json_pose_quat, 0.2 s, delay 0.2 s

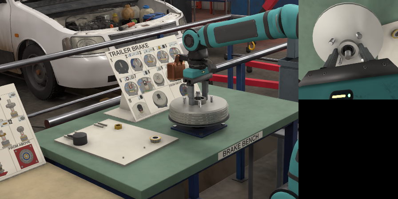R 459 -111 912, 1 0 -100, 24 97 0, 64. Camera -313 1446 1466, 51 -81 -30, -85 -52 -5
{"arm": {"position": [0.459, -0.111, 0.912], "rotation": [0.003, 0.123, 0.992, 0.002], "gripper": 0.064}}

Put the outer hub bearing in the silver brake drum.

{"arm": {"position": [0.459, -0.108, 0.964], "gripper": 0.060}}
